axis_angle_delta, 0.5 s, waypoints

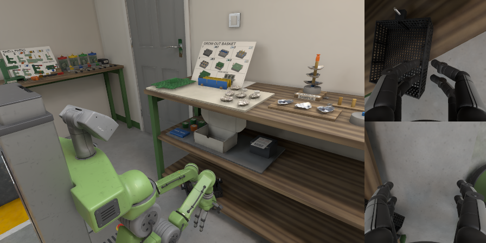R 474 -177 259, 0 0 -100, -100 0 0, 126, tips 18 -74 147, 18 74 147, -18 74 147, -18 -74 147. L 660 7 206, 46 6 -89, -47 -84 -29, 22, tips 19 19 146, 18 -19 146, -18 -19 146, -18 19 146. Base. Camera -193 -705 1180, 65 65 -40, 69 -72 -6

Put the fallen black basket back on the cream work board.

right position: 0.0 0.0 0.0; rotation: 0.26 0.97 0.03 0.1
left position: 2.9 0.0 -4.4; rotation: -0.08 -0.97 0.24 1.1; gripper: 2.2; thumb: 0.0 0.0 0.0; index: 0.0 0.0 0.0; middle: 0.0 0.0 0.0; ring: 0.0 0.0 0.0
base: 0.0 0.0 0.0
